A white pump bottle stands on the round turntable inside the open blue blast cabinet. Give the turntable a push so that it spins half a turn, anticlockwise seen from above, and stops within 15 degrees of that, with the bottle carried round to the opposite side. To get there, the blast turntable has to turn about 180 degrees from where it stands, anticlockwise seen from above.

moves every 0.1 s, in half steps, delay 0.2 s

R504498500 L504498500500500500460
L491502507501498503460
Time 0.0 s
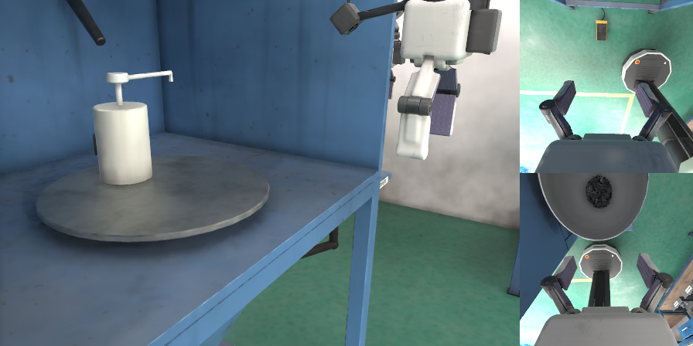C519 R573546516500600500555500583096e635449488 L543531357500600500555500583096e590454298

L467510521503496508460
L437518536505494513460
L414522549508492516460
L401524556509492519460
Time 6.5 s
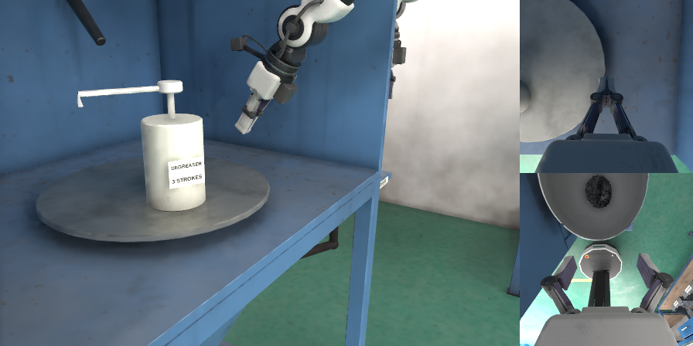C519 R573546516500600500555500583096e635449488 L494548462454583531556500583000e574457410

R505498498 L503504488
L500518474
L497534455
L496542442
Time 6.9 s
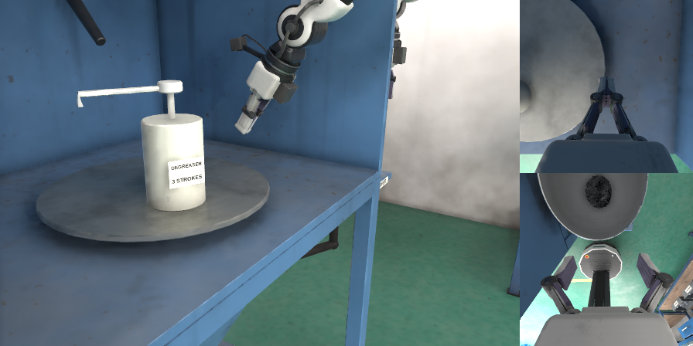C519 R573546516500600500555500583096e635449488 L494549461454583531556500583000e574457409

L497544440
L498542447
L501536461
L502526475
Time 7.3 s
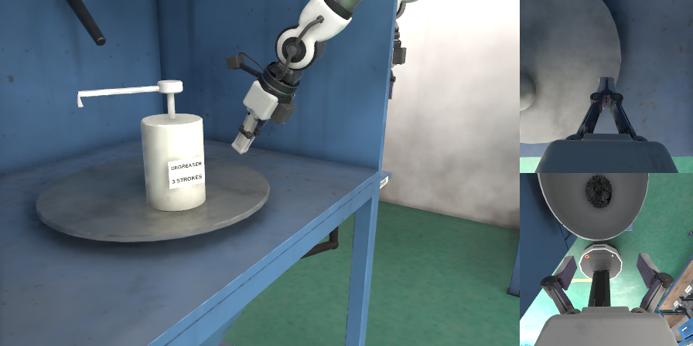C519 R573546515500600500555500583096e635449488 L493557451454583531556500583000e570458404

L503516488
L504506495
hold
hold
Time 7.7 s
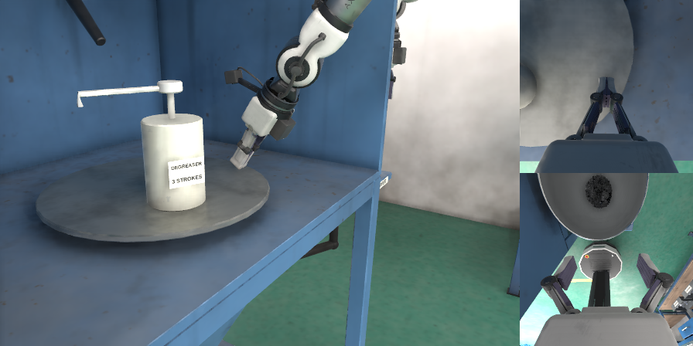C519 R573546515500600500555500583096e635449488 L493562447454583531556500583000e568461401

hold
L503500499
L503504499
L503508499
L504510500
L504510500
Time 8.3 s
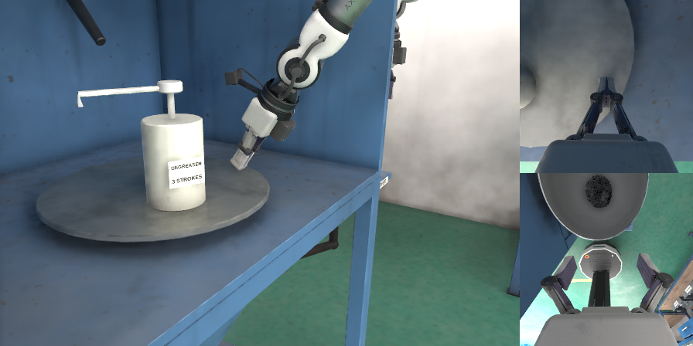C519 R573546515500600500555500583096e635449488 L493562446454583531556500583000e568461401

L504512500
L504498500
hold
hold
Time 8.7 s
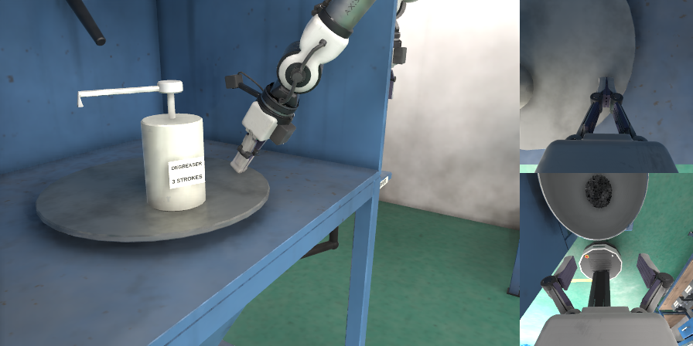C519 R573546515500600500555500583096e635449488 L493564447454583531556500583000e567463402

hold
hold
hold
L498508510
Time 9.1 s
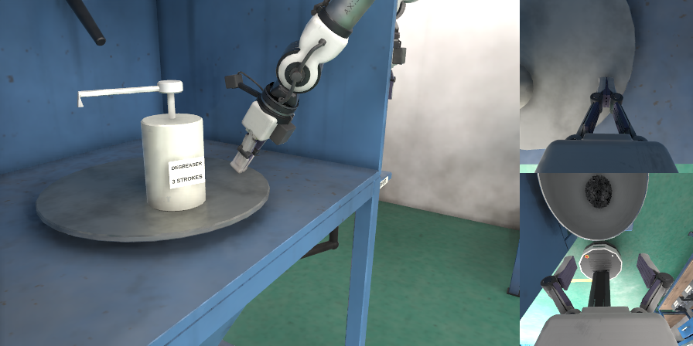C519 R573546516500600500555500583096e635449488 L493563447454583531556500583000e567462402

L490516524
L472518547
L456518562
L450518561
L459512546
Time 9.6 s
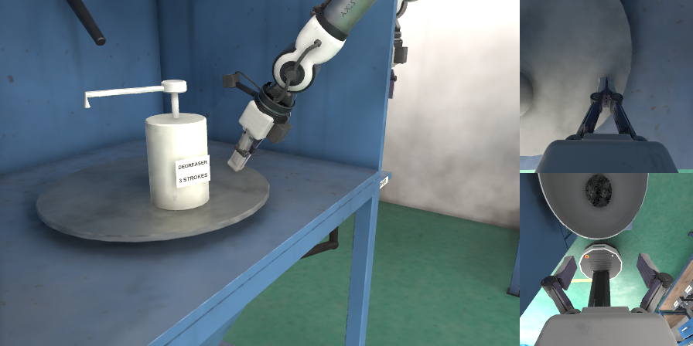C519 R574545515500600500555500583096e635449488 L490563450454583532556500583000e567467404

L479478524
L496444509
L502436501
L508458497
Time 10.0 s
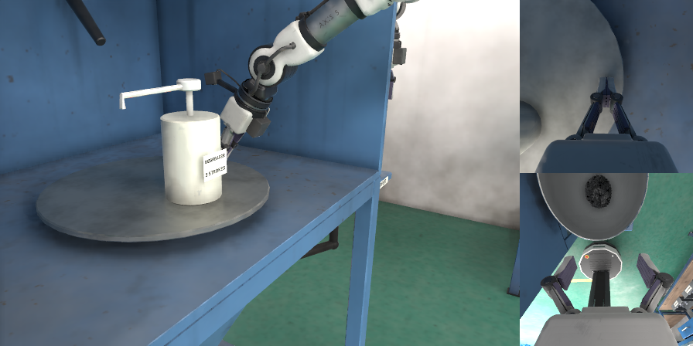C519 R573546516500600500555500583096e635449488 L482563459455584531556500583000e567479408

hold
hold
hold
hold
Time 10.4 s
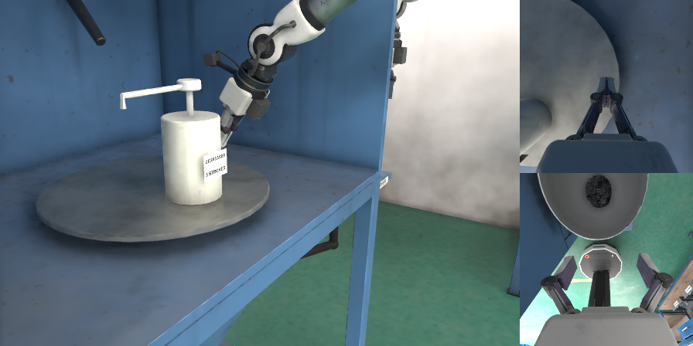C519 R574545515500600500555500583096e635449487 L482555460454583531556500583000e568472408

L526494494498500499540
L552488485497500497540
L582482476494500493540
L598480470493502491540
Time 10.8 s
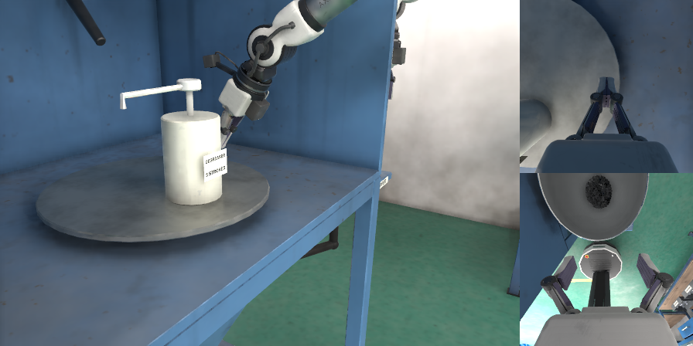C519 R573546516500600500555500583096e635449488 L483556459455583531556500583000e568471408

L605480466492502488540
L606482464490502487540
L604482464490502487521
L604482464490502487500
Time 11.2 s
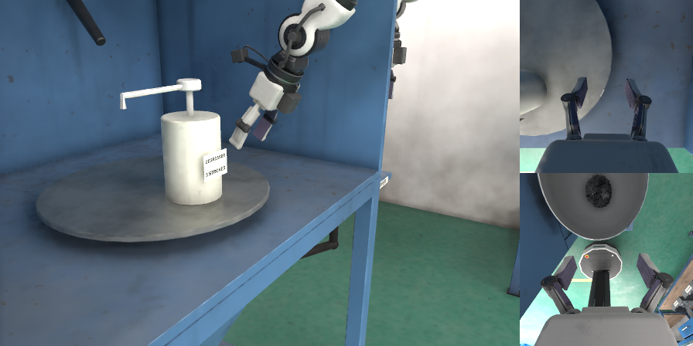C519 R573546515500600500555500583096e635449488 L499553455459586529557500582075e573454407

L604482464491502485500
L602482463491500485500
L585484469492500488500
L565488475
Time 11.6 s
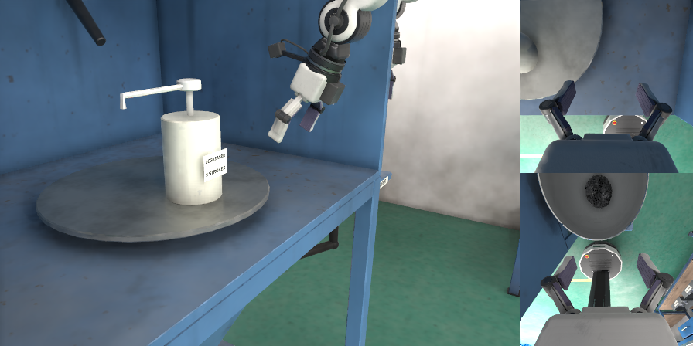C519 R573546516500600500555500583096e635449488 L518549448465591524558500582096e581440406

L537494485496502494500
hold
hold
hold
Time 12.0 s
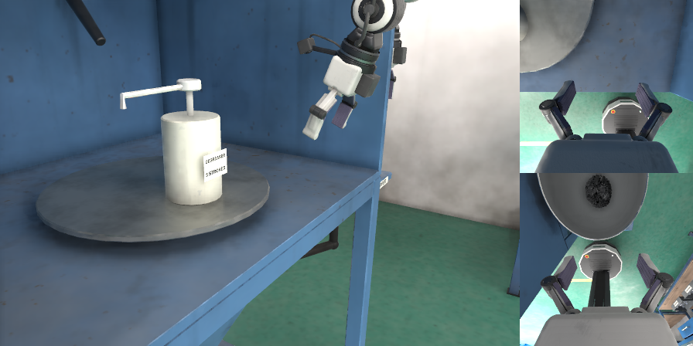C519 R573546516500600500555500583096e635449488 L531547443470593521558500582096e587433406

hold
hold
hold
L504498502
hold
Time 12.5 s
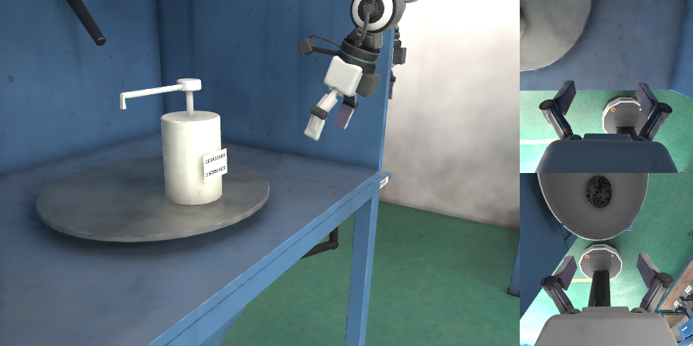C519 R573546516500600500555500583096e635449488 L531547443471594521558500581096e587433406

hold
L502498501
hold
hold
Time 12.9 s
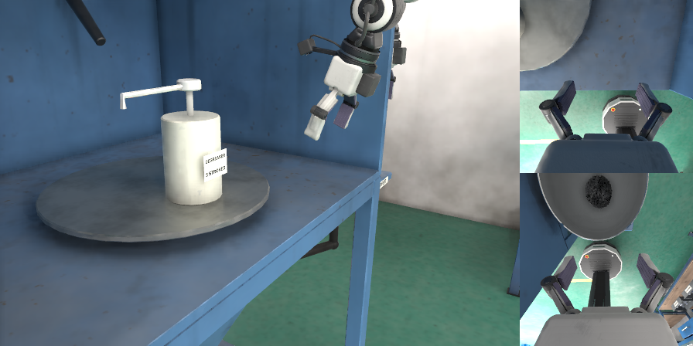C519 R573546516500600500555500583096e635449488 L531547443471594521558500581096e587433406

hold
hold
hold
hold
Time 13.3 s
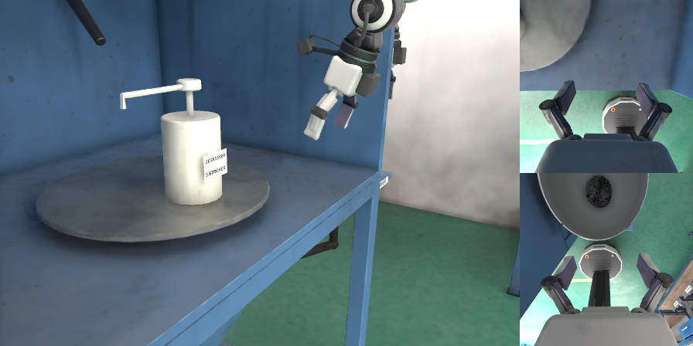C519 R573546516500600500555500583096e635449488 L531547443471594521558500581096e587433406

hold
hold
hold
hold
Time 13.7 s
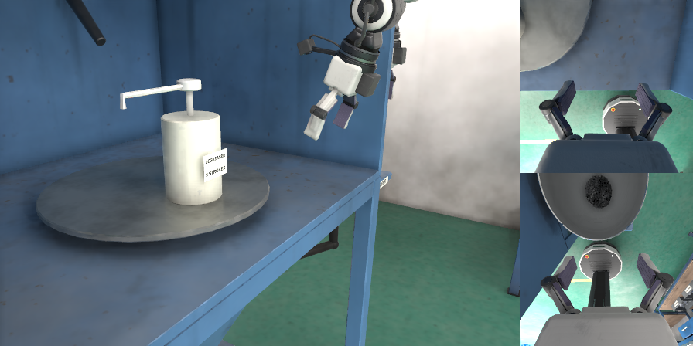C519 R573546516500600500555500583096e635449488 L531547443471594521558500581096e587433406

done
